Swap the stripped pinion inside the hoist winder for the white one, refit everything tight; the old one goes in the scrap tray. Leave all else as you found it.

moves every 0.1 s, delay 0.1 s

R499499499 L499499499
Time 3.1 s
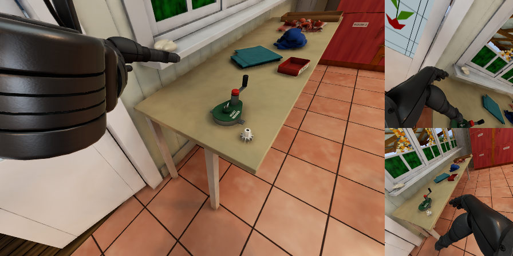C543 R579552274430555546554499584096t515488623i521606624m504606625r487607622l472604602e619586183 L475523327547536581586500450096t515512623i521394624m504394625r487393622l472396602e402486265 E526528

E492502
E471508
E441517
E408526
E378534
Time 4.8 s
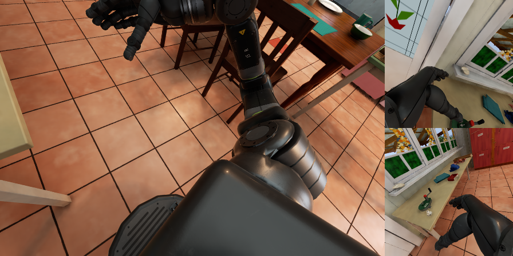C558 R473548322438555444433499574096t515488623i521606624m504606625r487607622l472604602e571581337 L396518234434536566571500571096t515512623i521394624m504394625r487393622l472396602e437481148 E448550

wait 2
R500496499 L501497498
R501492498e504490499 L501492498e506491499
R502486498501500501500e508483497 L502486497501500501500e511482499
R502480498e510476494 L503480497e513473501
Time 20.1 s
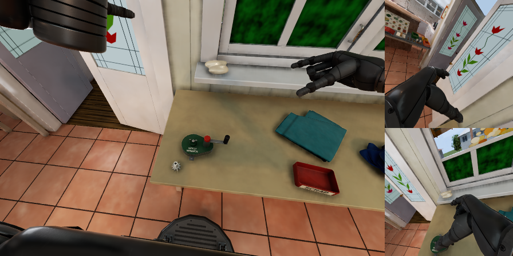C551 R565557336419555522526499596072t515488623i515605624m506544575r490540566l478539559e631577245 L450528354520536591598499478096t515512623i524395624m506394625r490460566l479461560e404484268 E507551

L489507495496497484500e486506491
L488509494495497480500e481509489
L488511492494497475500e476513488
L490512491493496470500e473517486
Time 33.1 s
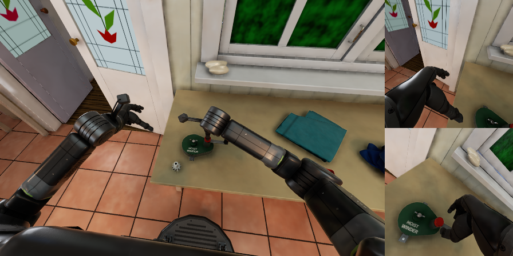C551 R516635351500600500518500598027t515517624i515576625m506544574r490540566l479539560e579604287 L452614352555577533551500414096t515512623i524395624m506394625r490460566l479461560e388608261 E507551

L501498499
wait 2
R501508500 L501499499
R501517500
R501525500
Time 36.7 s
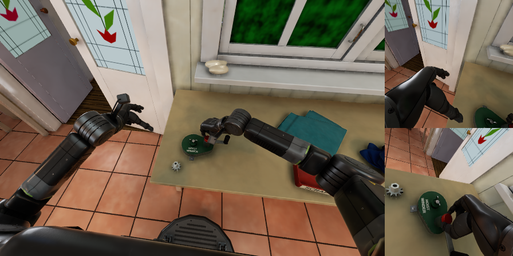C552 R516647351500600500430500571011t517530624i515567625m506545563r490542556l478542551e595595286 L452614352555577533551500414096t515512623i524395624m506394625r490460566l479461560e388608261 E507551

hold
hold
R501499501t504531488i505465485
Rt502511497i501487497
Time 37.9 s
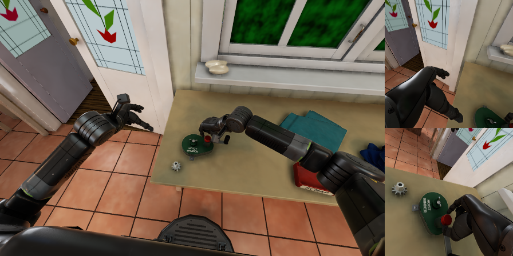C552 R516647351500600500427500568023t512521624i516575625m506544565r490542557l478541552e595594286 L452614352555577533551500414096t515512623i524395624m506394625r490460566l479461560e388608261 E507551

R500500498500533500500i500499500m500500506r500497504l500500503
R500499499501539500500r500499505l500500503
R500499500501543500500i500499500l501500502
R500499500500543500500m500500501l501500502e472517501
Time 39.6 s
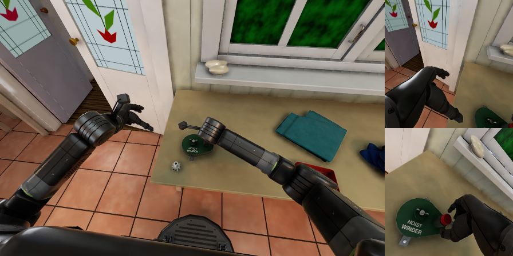C552 R516647351500600500525500597029t515516625i515577625m506543574r490540566l478539560e577608284 L452614352555577533551500414096t515512623i524395624m506394625r490460566l479461560e388608261 E507551

R501500500500503500500i500495500
Rt500505500i500495500
R501500499t500505500i500495500
Rt500505500i500495500
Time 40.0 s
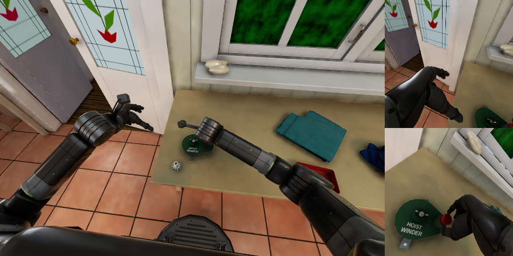C552 R517647351500600500531500595021t515522625i515572626m506543574r490540566l478539560e576608284 L452614352555577533551500414096t515512623i524395624m506394625r490460566l479461560e388608261 E507551

Rt500506500i500495500
Rt500506500i500499500
Rt500506500
Rt500509497i501489497r500500499l500500499
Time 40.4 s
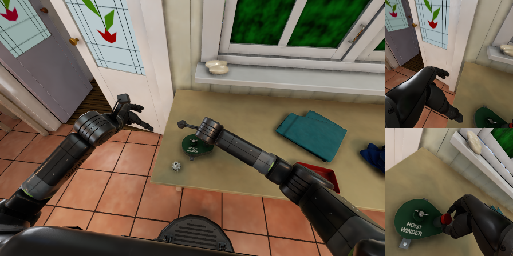C552 R517647351500600500530500595014t515527625i515569626m506543574r490540566l478539560e576608284 L453614352555577533551500414096t515512623i524395624m506394625r490460566l479461560e388608261 E507551

Rt502525490i504472490m500500497r500500498l501500498
Rt505539481i507459480r500500497l501500497
Rt505542478i508457477m500500497r500500497
Rt505542478m500500497r500500497l501500497
R501499499500494500500m500500497r500500497
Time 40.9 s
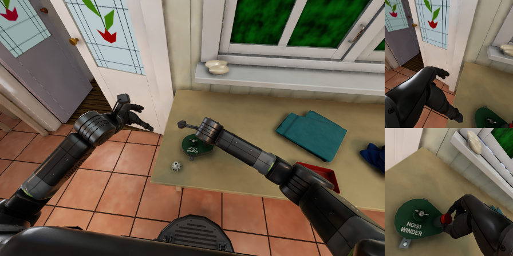C552 R517647351500600500530500595010t515530624i515567625m506543571r490540563l479539557e576608284 L453614352555577533551500414096t515512623i524395624m506394625r490460566l479461560e388608261 E507551

R501499500500485500500i508457477m500500497r500500497l501501498
R501498500500475500500m500500497r500500497l500500498e524490499
R501499500500468500500
R501499500499464501500m500500497r500501497l500500498
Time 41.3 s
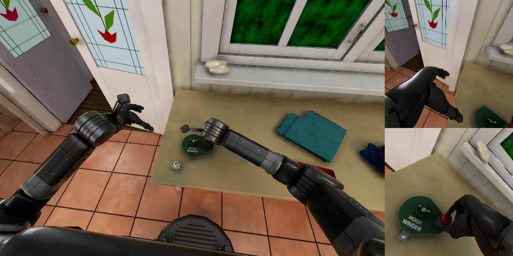C551 R517647351501600500507500600010t515531624i515568625m507544567r490540560l479539554e581607284 L453614352555577533551500414096t515512623i524395624m506394625r490460566l479461560e388608261 E507551

R500499500499462501500
R500499500500462501500
R500499500500462501500m500501498r499501499l500501499
R500499500500465500500
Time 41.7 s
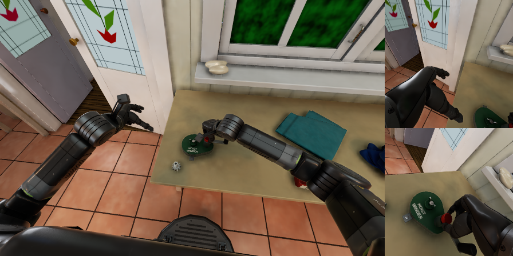C551 R517648351500600500457500590010t515531624i515568625m507544565r491540557l479539552e591601284 L452614352555577533551500414096t515512623i524395624m506394625r490460566l479461560e388608261 E507551

R500499499500469500500e510481509
R500498499500478501500m500501499r500502499l500501499
hold
R499499499500497500500
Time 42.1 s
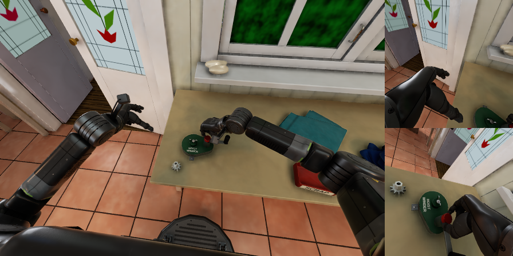C552 R517647351500600500427500568010t515531624i515568625m507545563r490542556l478541551e596594286 L452614352555577533551500414096t515512623i524395624m506394625r490460566l479461560e388608261 E507551

hold
hold
Rt504532486i506465485
R499500499t501511497i502487497
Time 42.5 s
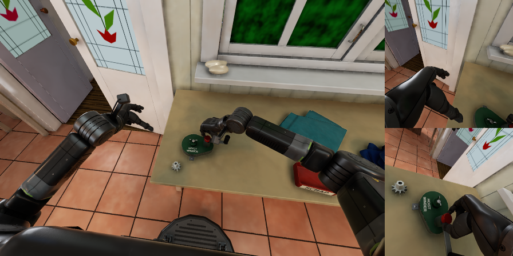C552 R517647351500600501426500567011t515531624i515567625m507545563r490543556l478541551e596593286 L452614352555577533551500414096t515512623i524395624m506394625r490460566l479461560e388608261 E507551

Rt500499500i500501500
R500499498i499502500
R500498498t501500500i500502500
Rt501499500i500502500
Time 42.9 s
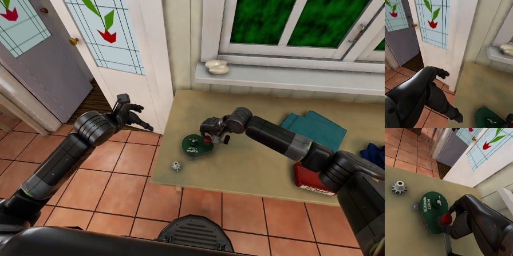C552 R517647351500600501426500567015t514528624i515570625m507545563r490543556l478541551e596593286 L452614352555577533551500414096t515512623i524395624m506394625r490460566l479461560e388608261 E507551

R500498499t501494500i501505500m500499502r500499501l500499501
R500497500500502500500t501486499i500510500m500499505r500497503l501498503
R501497500500513500500t500489500i500508500m500499506r500498506l501498505
R501499499500526500500t500494500i500503500m500500506r500499504
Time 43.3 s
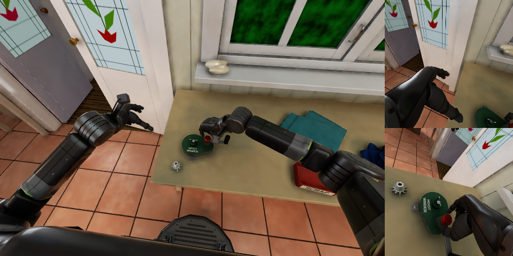C552 R516646351500600500428500569027t515519624i515577625m507544566r490541558l478540553e596593286 L452614352555577533551500414096t515512623i524395624m506394625r490460566l479461560e388608261 E507551

R501500499500538500500i500499500m500500506r500500503
R500499500500545500500t500501500m500499505r500500502l500500502
R500499500500548500500r500500502
R500499499500547500500m500500502r500500502l500500502e467518502
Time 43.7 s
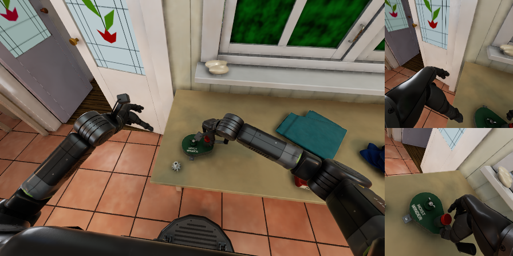C552 R516647351500600500472500596029t515516624i515578625m507544573r490540562l479539557e591600284 L452614352555577533551500414096t515512623i524395624m506394625r490460566l479461560e388608261 E507551

R501499500500543499500r500500502
R501499500500536499500r500500502l501500502
R501500499500522499500r500500502
Rl500500501
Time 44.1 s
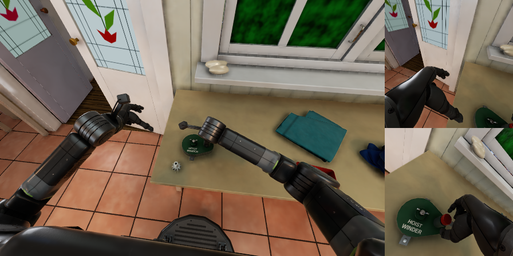C552 R516647351500600500527501596029t515516624i515578625m507544574r490540565l479539559e579606285 L452614352555577533551500414096t515512623i524395624m506394625r490460566l479461560e389608261 E507551

hold
hold
R501500500
hold
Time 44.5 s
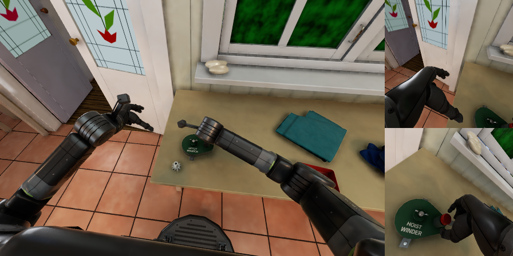C552 R517647351500600500530500595029t515516624i515578625m507544574r490540566l478539560e576607285 L453614352555577533551500414096t515512623i524395624m506394625r490460566l479461560e388608261 E507551

hold
hold
R500499499500494500500
R499499499500488501500t500503500i500497500
R500500499501489501500t500505500i500495500
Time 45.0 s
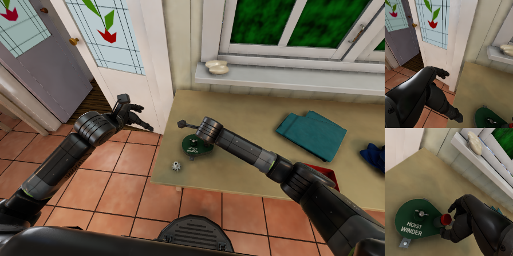C552 R516647351500600500528500596029t515516624i515578625m507544574r490540566l478539560e577607285 L453614352555577533551500414096t515512623i524395624m506394625r490460566l479461560e389608261 E507551

R500501500i500495500
R500501500500499500500t500504500i500495500
Rt500504500i500495500
R501499499i500495500
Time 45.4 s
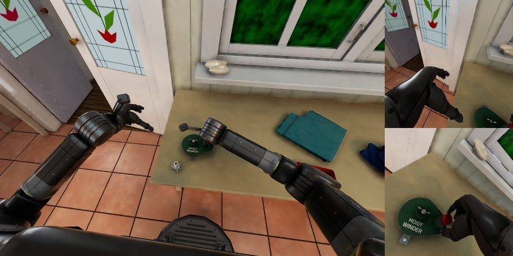C551 R516647351500600500518500598022t515521624i515572626m507544574r490540566l478539560e579607285 L452614352555577533551500414096t515512623i524395624m506394625r490460566l479461560e388608261 E507551

Rt500504500i500494500
Rt500504500i500499500
Rt500504500
Rt500504500
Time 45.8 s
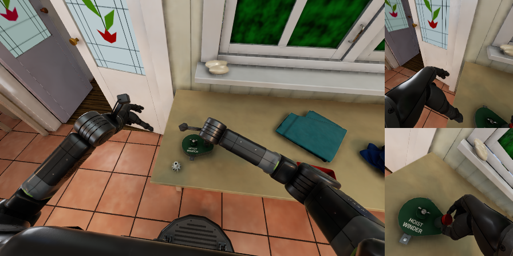C552 R516647351500600500518500598016t515525624i515569626m507544574r490540566l478539560e579607284 L452614352555577533551500414096t515512623i524395624m506394625r490460566l479461560e388608261 E507551

Rt500504500
Rt500501500
Rt501515496i502482495m500500499r500500499l501500499
Rt503531487i505466486m500500497r500500497l501500497
R501499500500496500500t505542478i508456476
R501499499500487500500i507457477m500500497r500500497
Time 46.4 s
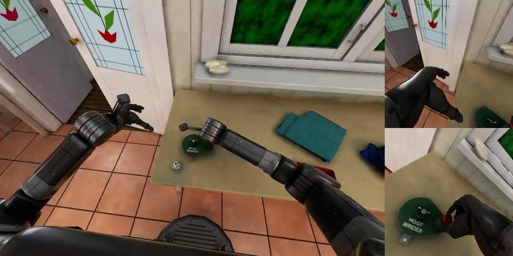C552 R516647351500600500518500598011t515530624i517567625m507544572r490540564l479539558e579607284 L452614352555577533551500414096t515512623i524395624m506394625r490460566l479461560e388608261 E507551

R500499500500478500500m500500497r500500497l501501497e520490500
R501498500500471500500i507457477m500500497
R501499500500468501500m500500497r500500497
R501499500500466501500m500500497r500500497l500500498
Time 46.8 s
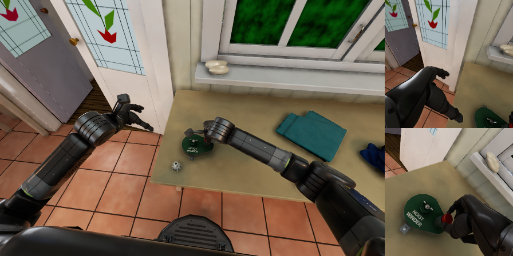C551 R516647351501600500487500599010t515531624i516568625m507544569r490540561l479540555e585604285 L452614352555577533551500414096t515512623i524395624m506394625r490460566l479461560e388608261 E507551

R500499500500466501500
R500499501500467500500m500500497r500501498l500500498
R500499501500469501500
R500499501500472501500m500500497r499501498l500501499
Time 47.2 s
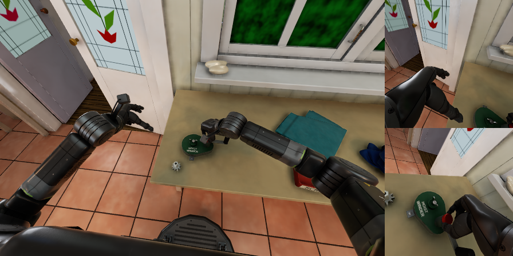C551 R516648351501600500444500583010t515530624i515567625m507544565r491540558l479540552e593598285 L452614352555577533551500414096t515512623i524395624m506394625r490460566l479461560e388608261 E507551

R500498501500480501500
R499498500500490500500
Ri508458478m500501499r500502499l500501499
hold
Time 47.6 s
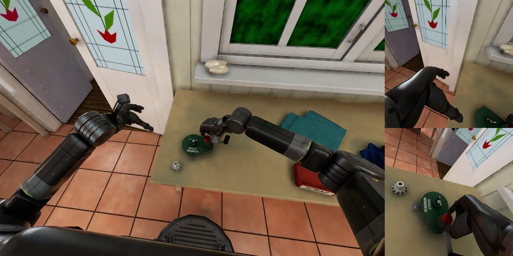C551 R516647351500600500427500568010t516530624i515567625m507544563r490541557l479541552e595593287 L452614352555577533551500414096t515512623i524395624m506394625r490460566l479461560e388608261 E507551

hold
R499499500t502522492i504477492r499500500
R499500500t501500500i501500500m500499500r500499500l500499501
R499499500t500499500i500501500
Rt500499500i500502500
Rt500500499i500502500
R500498499t500499499i500503500
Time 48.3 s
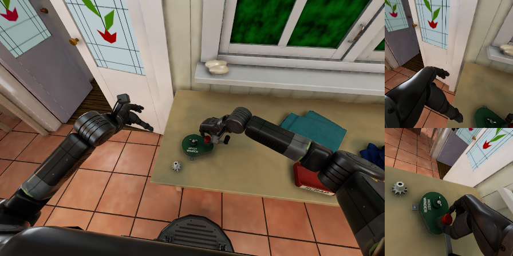C551 R516647351500600500427500568015t516527624i515569625m507544563r490542556l478540552e595593287 L452614352555577533551500414096t515512623i524395624m506394625r490460566l479461560e388608261 E507551

R500497499t500490500i500508500m500499505r500500503l501500502
R500497500500501500500t499487500i499509500m500499506r500499503l501499505
R501498500500511500500t499490500i499505500m500500506r500499507
R501499499500523500500t500497500i500501500m500500506e497508496
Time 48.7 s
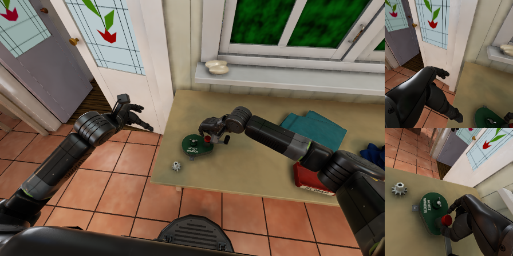C552 R516647351500600500427500568026t516519624i515576625m507543566r490541559l478540554e595593287 L452614352555577533551500414096t515512623i524395624m506394625r490460566l479461560e388608261 E507551

R500500498500534500500t500501500m499500506l500500502
R500499499500539500500r500500502l500500502
R500499500500543500500r500500502
R501499500501542500500r500500502l500500502
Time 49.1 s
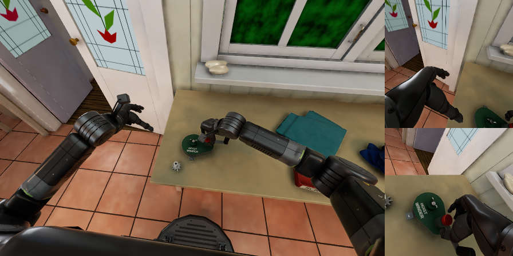C551 R516647351500600499460501592029t515516624i515577625m506543573r490541564l478539557e592598285 L452614352555577533551500414096t515512623i524395624m506394625r490460566l479461560e388608261 E507551

R501499500501538500500
R501499499500532499500e474510504
R501499499500520499500
R501501499l501500500
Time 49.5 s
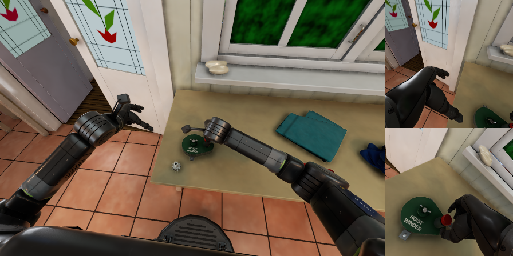C551 R516647351499600500511500599029t515516624i515577625m506543574r490541566l478539559e582605285 L452614352555577533551500414096t515512623i524395624m506394625r490460566l479461560e388608261 E507551

hold
hold
hold
hold
